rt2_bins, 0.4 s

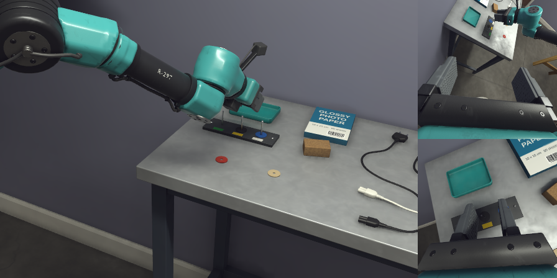R 866 68 98, 51 57 -65, 75 -67 0, 36. L 507 351 321, 72 -46 -52, -34 -89 31, 94. Camera 658 -1006 608, 9 86 -49, 100 -8 4

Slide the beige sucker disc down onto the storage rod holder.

0 141 90 129 123 121 82 134 128 128 128 128 128 128 0
